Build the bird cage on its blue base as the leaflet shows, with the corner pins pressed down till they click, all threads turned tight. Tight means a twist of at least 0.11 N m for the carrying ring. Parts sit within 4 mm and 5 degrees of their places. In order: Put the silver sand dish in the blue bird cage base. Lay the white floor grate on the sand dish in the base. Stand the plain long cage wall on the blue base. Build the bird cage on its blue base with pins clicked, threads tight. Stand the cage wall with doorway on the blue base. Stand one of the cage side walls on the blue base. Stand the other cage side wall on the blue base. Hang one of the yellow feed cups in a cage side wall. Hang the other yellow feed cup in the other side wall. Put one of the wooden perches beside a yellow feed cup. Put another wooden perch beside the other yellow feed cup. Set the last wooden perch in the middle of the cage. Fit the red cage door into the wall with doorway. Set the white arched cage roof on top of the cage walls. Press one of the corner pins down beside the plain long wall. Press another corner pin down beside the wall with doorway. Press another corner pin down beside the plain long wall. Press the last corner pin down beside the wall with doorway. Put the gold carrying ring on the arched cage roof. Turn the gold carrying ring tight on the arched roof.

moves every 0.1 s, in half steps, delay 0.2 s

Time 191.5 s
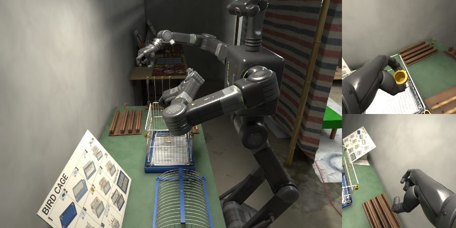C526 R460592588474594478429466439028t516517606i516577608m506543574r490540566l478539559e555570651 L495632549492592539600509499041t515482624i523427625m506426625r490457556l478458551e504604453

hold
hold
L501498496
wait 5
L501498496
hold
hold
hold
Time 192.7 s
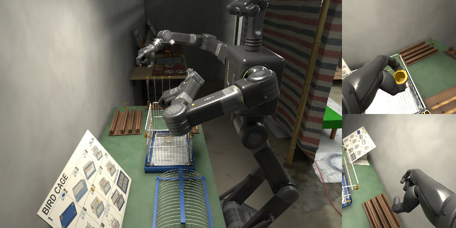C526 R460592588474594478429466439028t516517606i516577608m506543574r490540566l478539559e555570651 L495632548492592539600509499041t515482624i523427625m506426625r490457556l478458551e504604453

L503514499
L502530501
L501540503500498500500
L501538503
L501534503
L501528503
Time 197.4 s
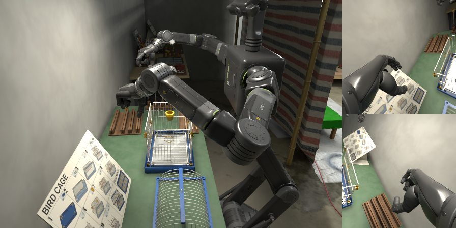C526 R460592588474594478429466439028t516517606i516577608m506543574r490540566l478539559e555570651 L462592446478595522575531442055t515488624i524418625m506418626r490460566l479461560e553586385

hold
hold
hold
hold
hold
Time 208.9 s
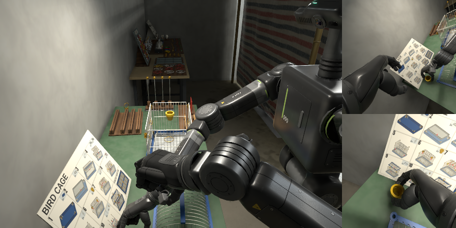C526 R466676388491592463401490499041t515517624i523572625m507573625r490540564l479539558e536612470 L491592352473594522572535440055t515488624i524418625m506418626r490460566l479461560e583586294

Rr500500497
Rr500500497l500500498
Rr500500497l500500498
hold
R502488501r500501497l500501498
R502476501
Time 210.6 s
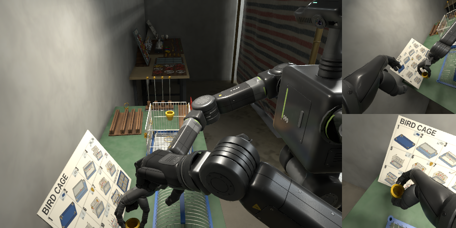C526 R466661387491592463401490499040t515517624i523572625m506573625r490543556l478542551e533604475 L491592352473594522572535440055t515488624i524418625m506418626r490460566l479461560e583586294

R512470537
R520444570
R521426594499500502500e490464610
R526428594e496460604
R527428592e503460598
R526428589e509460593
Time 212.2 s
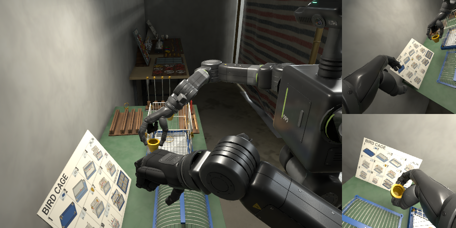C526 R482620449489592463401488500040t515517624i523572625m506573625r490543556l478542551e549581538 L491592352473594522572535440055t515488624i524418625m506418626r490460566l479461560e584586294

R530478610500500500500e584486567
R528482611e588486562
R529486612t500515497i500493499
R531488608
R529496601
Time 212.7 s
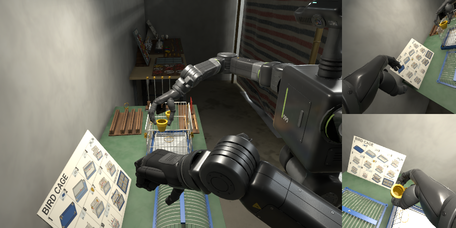C526 R489615476489592462401488500040t515517624i523572625m506573625r490543556l478542551e571578555 L491592352473594522572535440055t515488624i524418625m506418626r490460566l479461560e583587294

R526516587
R516546547
R507568509
R500580483
R500574477
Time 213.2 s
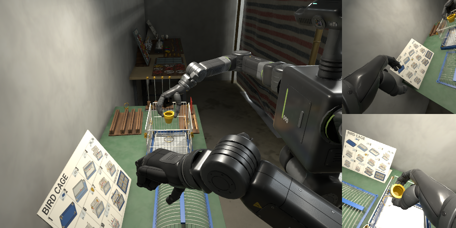C526 R494622493489592462401488500040t515517624i524572625m506573625r490543556l478542551e585579561 L491592352473594522572535440055t515488624i524418625m506418626r490460566l479461560e583587294

R500548483
hold
hold
hold
R502498501
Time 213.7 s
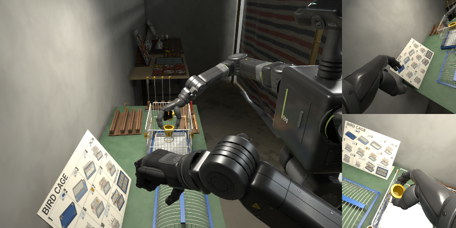C526 R494632489489592462401488500040t515517624i524572625m506573625r490543556l478542551e583582560 L491592352473594522572535440055t515488624i524418625m506418626r490460566l479461560e583587294

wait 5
R500500500
hold
hold
hold
R503514499502502501500
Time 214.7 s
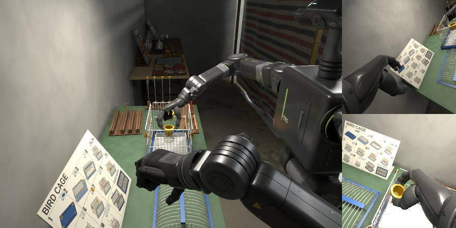C526 R494632489489592462401488500040t515517624i524572625m506573625r490543556l478542551e582582560 L491592352473594522572535440055t515488624i524418625m506418626r490460566l479461560e583587294

R503530497
R502540494e493506497
R501538496
R501534496
R501528496
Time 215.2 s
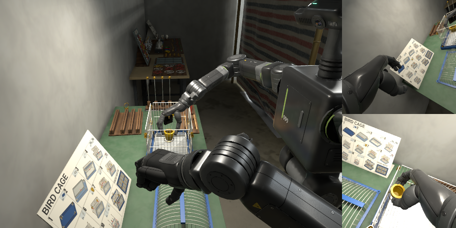C526 R494639489489592463401488501040t515517624i524572625m506573625r490543556l478542551e581583559 L491592352473594522572535440055t515488624i524418625m506418626r490460566l479461560e583586294

R501516496
hold
hold
R502498501t502515498i499493499
hold
hold
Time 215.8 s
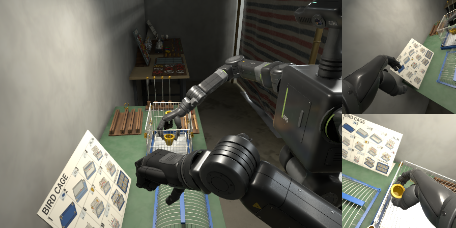C526 R494643488489592463401488501040t515517624i524572625m506573625r490543556l478542551e580585559 L491592352473594522572535440055t515488624i524418625m506418626r490460566l479461560e583586294

Rt500508499i499496499m500496499
Rt499500500i501500500m500501500
Rt499499500i500501500
Rt500499500i500502500m500502500
Rt500498500i500502500m500502500
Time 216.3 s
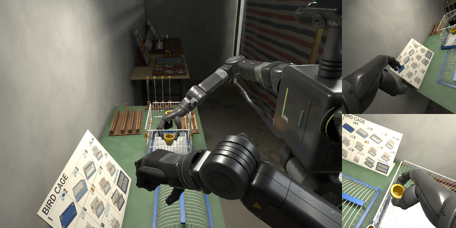C526 R494643488489592463401488501042t515516624i524573625m506574625r490543556l478542551e580585559 L491592352473594522572535440055t515488624i524418625m506418626r490460566l479461560e583586294

Rt500498500i500503500m500503500
Rt500495500i500507500m500506500r500498504l500498503
Rt500497500i500507500m500506500r500499504l500499503
Rr500498507l500499503
Rl501498504
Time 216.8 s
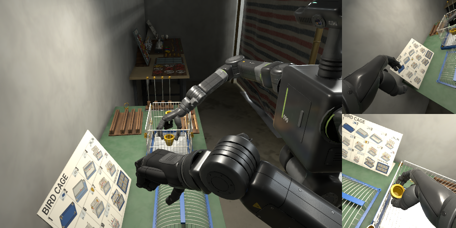C526 R494643488489592463401488501052t515512624i524578625m506579625r490542558l478541552e580585559 L491592352473594522572535440055t515488624i524418625m506418626r490460566l479461560e583586294

R501488503r500500503
R500470504r500500502l501499503
R501442513t500501500r500500502
R502412522l500500502
R501390530r500500502
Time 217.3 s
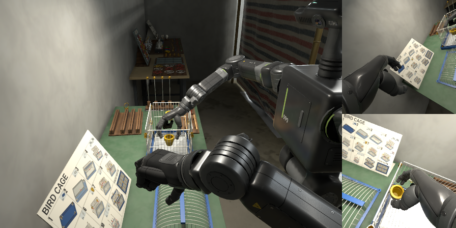C526 R494640489489592463401488501056t515511624i524582625m506582625r490541564l479539557e582583559 L491592352473594522572535440055t515488624i524418625m506418626r490460566l479461560e583586294

R502384533l500500502
R503408527
R503450514
R500484504
hold
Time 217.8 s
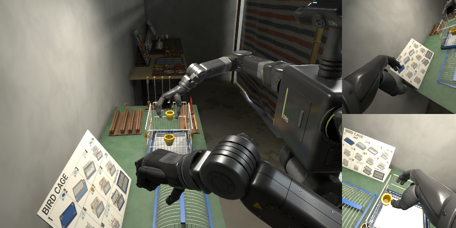C526 R495616495488592463401488501055t515512624i524582625m506582625r490541566l478539560e587577561 L491592352473594522572535440055t515488624i524418625m506418626r490460566l479461560e583586294

hold
hold
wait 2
B501499497
B503495486
B506490472
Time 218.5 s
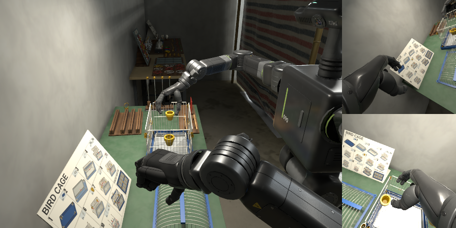C526 R494616495489592463401488501055t515512624i524582625m506582625r490541566l478539560e587577561 L491592352473594522572535440055t515488624i524418625m506418626r490460566l479461560e583586294

B509484458
R497502507498500499500 B511480447
R499502508 B513476437
R500500504 B514474431
B515473427
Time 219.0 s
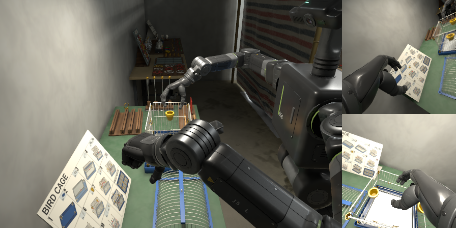C526 R501616519484592465402488515055t515512624i524582625m506582625r490541566l478539560e606577573 L477592378477594526563535431055t515488624i524418625m506418626r490460566l479461560e556586310

R503498499500500500500 B515474428
B514475432
B512477439
B511481448
R503496497 B508485460
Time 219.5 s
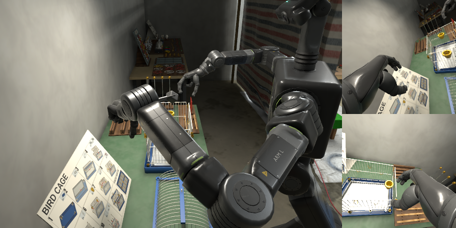C526 R522616560475592470409488540055t515512624i524582625m506582625r490541566l478539560e637577584 L462592430485594531543534416055t515488624i524418625m506418626r490460566l479461560e521586343

B505491475
B502496489
hold
hold
hold
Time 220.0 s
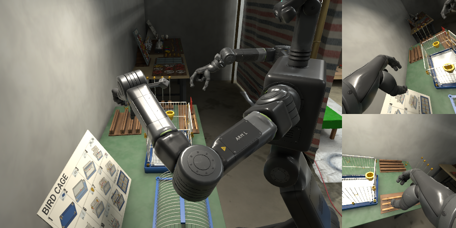C526 R535616575472592473414488550055t515512624i524582625m506582625r490541566l478539560e648577586 L461592452488594532533534412055t515488624i524418625m506418626r490460566l479461560e512586355

hold
hold
R496522500504486501500t500505500i500495500m500495500
R490544498507472503500t500511500i500489500m500490500
R486558499510464506500t500512500i500488500m500488500
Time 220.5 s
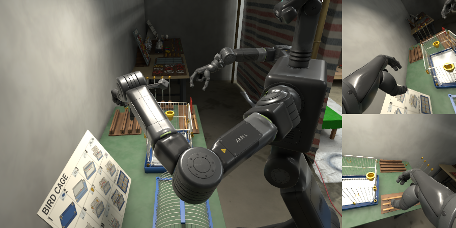C526 R534616574472592473414488549055t515512624i524582625m506582625r490541566l478539560e647578586 L461592452488594532534535412055t515488624i524418625m506418626r490460566l479461560e512586355

R485562505512464509500t500511500i500488500m500488500
R487570510515468512500t500509500i500494500m500495500
R490578515516470515500t500503500i500495500m500495500
R495586524519474516500t500504500m500497500
R502592535523478518500t501503499i499497499r500500499
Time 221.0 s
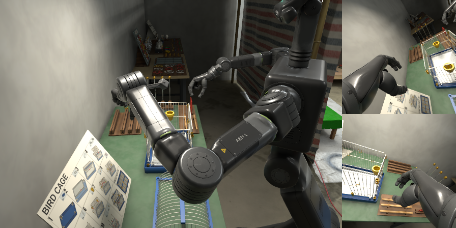C526 R531632575474593475405479521025t515527625i524566626m506567625r490541566l478539560e644582586 L460592451488594532534535412055t515488624i524418625m506418626r490460566l479461560e512586355

R511594543525486518500t500502500i500499500r500499500
R518592548526492516500t500503499i500498499m500498499
R525588551527498513500t501507498i500496499m500496498r500500498l501500498
R528582549528500511500t500499500i500501500m501500500r500501500l501500500
R523554535519500505500i500502501m500501501r500500501
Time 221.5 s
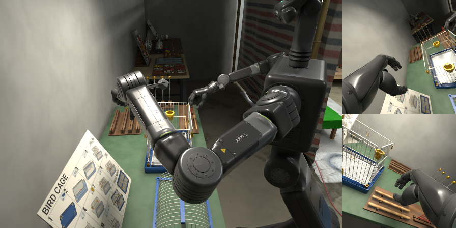C526 R531652584465593487406465503019t515530624i524563625m506564625r490540566l478539560e643589586 L460592452488594532534535412055t515488624i524418625m506418626r490460566l479461560e512586355

Rt499496501r500500501l500500501
hold
hold
hold
hold
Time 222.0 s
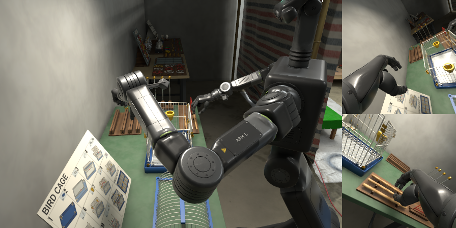C526 R535664592461592499408461499019t515530624i524564626m506564625r490540566l479539560e646597583 L461592452488594532534535412055t515488624i524418625m506418626r490460566l479461560e512586355

hold
R494526493
R485554488502502501500
R486564486
R488552491
R495540496
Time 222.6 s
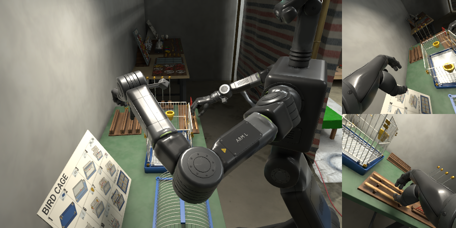C526 R534669590461592499408461499019t515530624i524564626m506564625r490540566l479539560e644601583 L461592451488594532533535412055t515488624i524418625m506418626r490460566l479461560e512586355

R499530497
R501516498
hold
R500500500
hold
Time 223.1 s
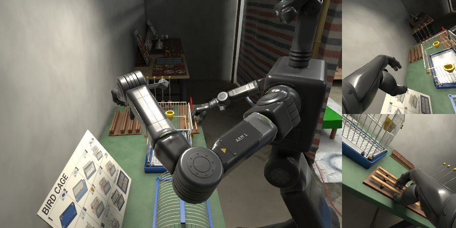C526 R532678589461592500408461499019t515530624i524564625m506564625r490540566l479539560e642610580 L461592451488594532533535412055t515488624i524418625m506418626r490460566l479461560e512586355

Rt500502501i500497500m500497500
Rt500504500i500495500m500495500
Rt500501500i500494500
Rt500498500i500494500m500495500
Rt500498500i500494500m500495500
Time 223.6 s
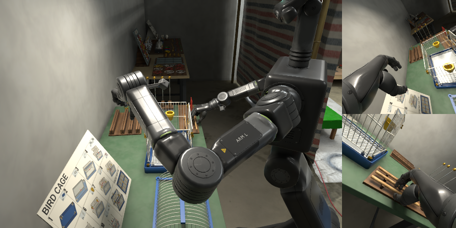C526 R532678589461592500408461499014t515532624i524560626m506560625r490540566l479539560e642610580 L461592451488594532533535412055t515488624i524418625m506418626r490460566l479461560e512586355

Ri500494500m500495500
Ri500494500m500495500
Rt500501500i500498499m500500499
Rt501506499i499497498m500499499r500500499l500500499
Rt501510497i498496497m500497498r500500497l500500497
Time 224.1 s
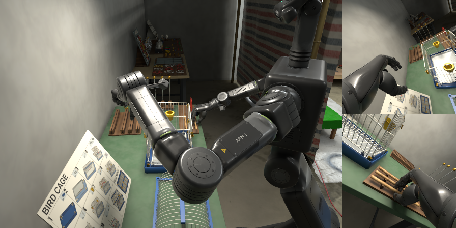C526 R532678589461592500408461499008t515531624i525553627m506554626r490540566l479539560e642610580 L461592451488594532534535412055t515488624i524418625m506418626r490460566l479461560e512586355

Rt501511497l501500497
Rt501512497i499494497m500495498r500500497
Rr500500497l501501497
Rt501510498
Rr500500497
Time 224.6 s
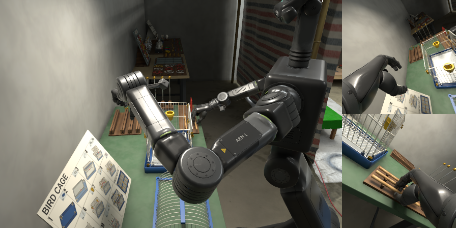C526 R532679589461592500408461499005t515533624i524553626m506553625r490540563l479539557e642610580 L461592451488594532534535412055t515488624i524418625m506418626r490460566l479461560e512586355

Rr500500497l500500498
hold
R501496498r500501497l500500498
R503484499
R500464500
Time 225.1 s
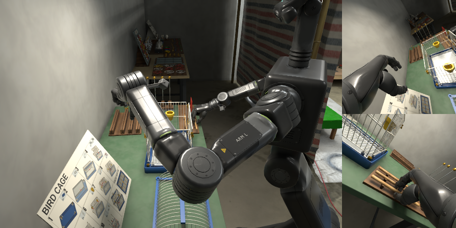C526 R532678589461592500408461499005t515533624i525552626m506553625r491540559l479540553e642610580 L461592451488594532534535412055t515488624i524418625m506418626r490460566l479461560e512586355

R500434500r499501499l500501499e501436524
R500420500e500418528
R502438501e504436519
Rt502511497i498495498r500502499l500501499e502474507
hold
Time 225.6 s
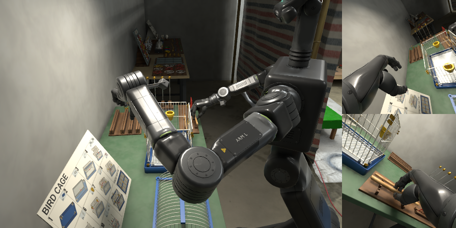C526 R532666589461592500408461499005t515532624i525552625m506553625r490542557l479541551e642596584 L461592451488594532534535412055t515488624i524418625m506418626r490460566l479461560e512586355

hold
hold
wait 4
R501498498
hold
hold
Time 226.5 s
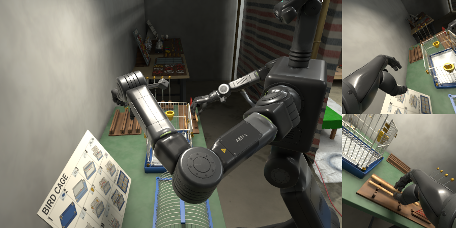C526 R532665589461592500408461499005t515533624i524552625m506553625r490543556l478542551e642595585 L461592451488594532534535412055t515488624i524418625m506418626r490460566l479461560e512586355

hold
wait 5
R500454500498488499500
R499408502497476497500
R501380503497468497500
R500378500497466497500
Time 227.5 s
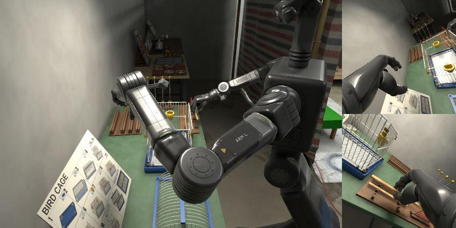C526 R532660589461592497408461495005t515533624i524552625m506553625r490543556l478542551e643595584 L460592452488594532534535412055t515488624i524418625m506418626r490460566l479461560e512586355

R500378500497466497500e491472507
R498380499497466497500e482474508
R493384491495464496500e467482509
R490394477495462496500e456488509
R482406459495460496500e443490508
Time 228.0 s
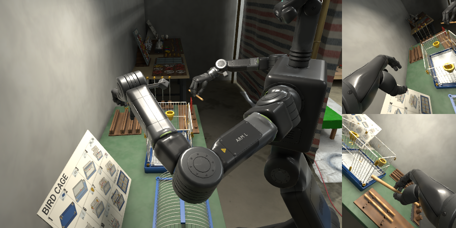C526 R532628588468593484413464467005t515532624i524552625m506553625r490543556l478542551e641588586 L461592452488594532533535412055t515488624i524418625m506418626r490460566l479461560e512586355

R476422439495460496500
R466444421495462496500
R461464406495462496500t502512497i499496499
R459482396497464497500
R458490394497466497500e419504492
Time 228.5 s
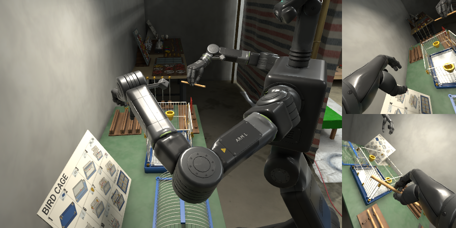C526 R525611572478593471427465441005t515533624i524553626m506553625r490543556l478542551e625587587 L460592452488594532534535412055t515488624i524418625m506418626r490460566l479461560e512586355

R456496391497468497500e419504488
R456498391497468497500t501510497i498494498m499495498e410504482
R458498392497468497500e411508476
R458498392497466497500e407508468
R458498392496468499500e403504462
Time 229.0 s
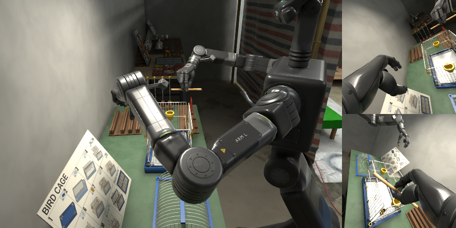C526 R515610548490593465443465425005t516533625i524553626m506553625r490543556l478542551e609588585 L460592451488594532534535412055t515488624i524418625m506418626r490460566l479461560e512586355

R456498391494468498500e404504454
R458498394497468497500e403502445
R458498392497468497500e400498436
R458500392496468499500t500511497e402496428
R461506397496468499500e405498418
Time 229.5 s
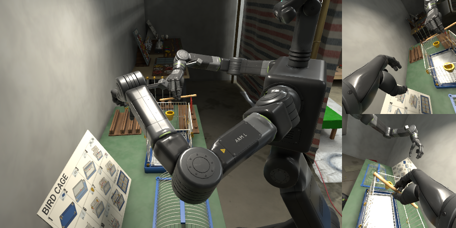C526 R503610519504592461468464412005t516533625i524553626m506553625r490543556l478542551e580589572 L460592451488594532534535412055t515488624i524418625m506418626r490460566l479461560e512586355

R470536422497466497500e417510414
R482564452497468497500e436520422
R495556481498478499500
R501524496
hold
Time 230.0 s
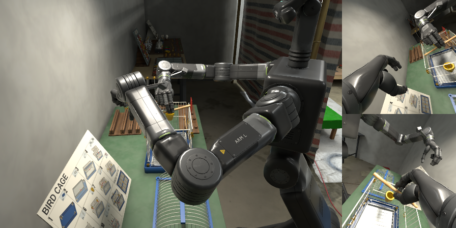C526 R497620501517590461491462408005t515533625i524553626m506553625r490543556l478542551e563592554 L460592451488594533534535412055t515488624i524418625m506418626r490460566l479461560e512586355

R504498501500500500500
hold
hold
hold
R504498501
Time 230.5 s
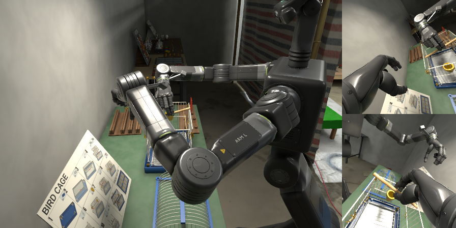C526 R497620502517590461492462408005t515533625i524553626m506553625r490543556l478542551e562592553 L460592451488594533533535412055t515488624i524418625m506418626r490460566l479461560e512586355

hold
hold
hold
Rt499511497i499495498
hold
R504498501
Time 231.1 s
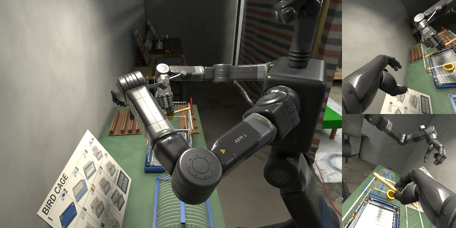C526 R497620502517590461492462408005t515533625i524553626m506553625r490543556l478542551e563592554 L460592451488594533534535412055t515488624i524418625m506418626r490460566l479461560e512586355

hold
hold
R506508500500502504500
R508522497501504509500
R505536498
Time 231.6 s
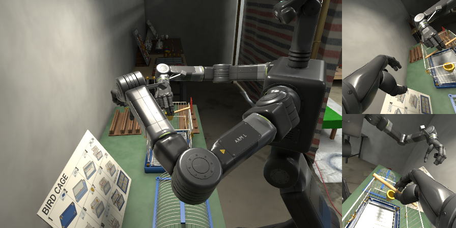C526 R497620502517590461492462408005t514533625i524552626m506553625r490543556l478542551e563592554 L460592451488594533534535412055t515488624i524418625m506418626r490460566l479461560e512586355

R500540500
R493544502
R489544500
R492544499499500502500
R500546500500500504500
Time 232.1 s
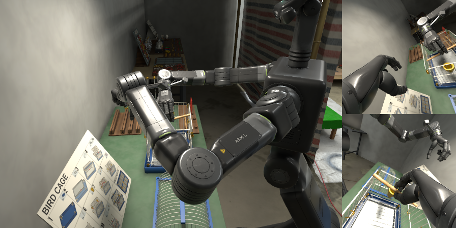C526 R496629501513591461491462408005t514533625i524552626m506553625r490543556l478542551e564597554 L460592451488594532534535412055t515488624i524418625m506418626r490460566l479461560e512586355

R506546502500500511500e511520504
R510546502500500517500
R512544502500500522500
R513542501500500522500
R508536501499500519500
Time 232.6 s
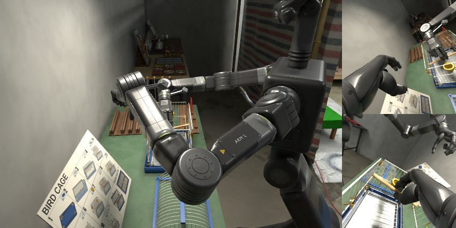C526 R495642501506592461495461408005t514533625i524552626m506553625r490543556l478542551e567604554 L460592451488594533534535412055t515488624i524418625m506418626r490460566l479461560e512586355

R506530500501500515500t501511496i499496499m500494497
R504518501500500511500
Rt502505498i499496498m500497499
hold
Rt500499502i501501500m500501502r500497510l501497509
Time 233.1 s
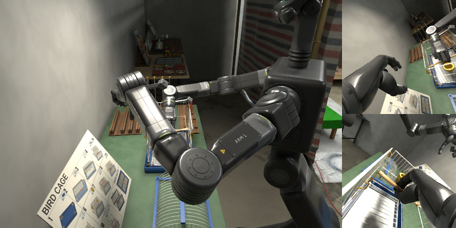C526 R496650501494592461500461408000t515540622i523550625m506549623r490543556l478542551e571609556 L460592451488594533534535412055t515488624i524418625m506418626r490460566l479461560e512586355

hold
R504496500499500504500t500500502
R506494496499500513500t500503500
R507492492499500519500t500502500i500501500
R507490492498500521500t501505499i499498500m500497499
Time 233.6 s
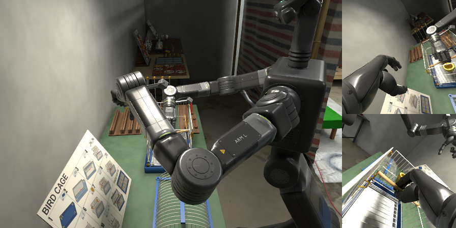C526 R496649501492592461500461408000t515539624i524550625m506550625r490540565l479539559e572609557 L460592451488594533534535412055t515488624i524418625m506418626r490460566l479461560e512586355

R505492493498506516500t501509497i498496499m500495498r500500497l500500498
R503496497499516508500i498495498l501500497
R503502497500516504500t501509497i499494498m500495498r500500497e521504517
R503512499499510502500t501506498i500496499m500496498r500500497l501501497
R503520499t500504499i500498500m500499499r500500497
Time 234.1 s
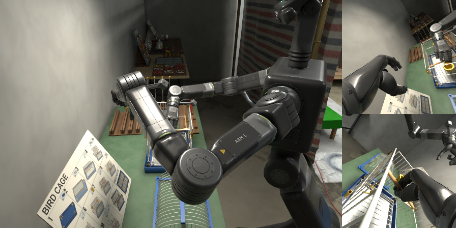C526 R496648499478590462499461408000t515542624i523550625m506549625r490540563l479539557e578612561 L460592451488594533534535412055t515488624i524418625m506418626r490460566l479461560e512586355

R502526501i499497499m499497499l500500498
R502520501r500501498l500501498
Rt500506498
R504500501t501507498l500501499
R504498501
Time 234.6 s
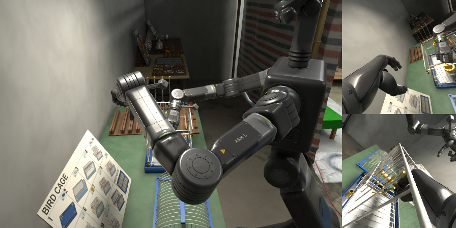C526 R496653499477590462497460408000t515541624i524549625m506549625r490541560l479540554e578614560 L460592451488594533534535412055t515488624i524418625m506418626r490460566l479461560e512586355

Rm500497498
Rr499501499
hold
Rt501507498i499496499
Rm500496498l500500499
Rr500501499
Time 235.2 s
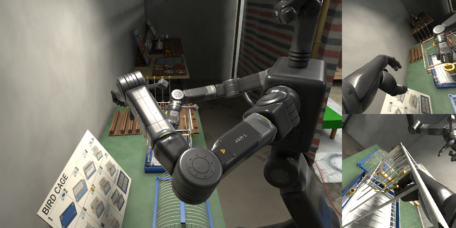C526 R496654499477590462497460408000t515541624i524550625m506548625r490542558l479541553e578614560 L460592451488594533534535412055t515488624i524418625m506418626r490460566l479461560e512586355

Rt501509497i498495498l500501499
Rt500507498i499497499m499497499r500500499
Rt500502500i500499500m500499500r500499500l500500501
Rt500499500i500501500m500501500l500499501
Rt500499500i500502501m500502500r500500501
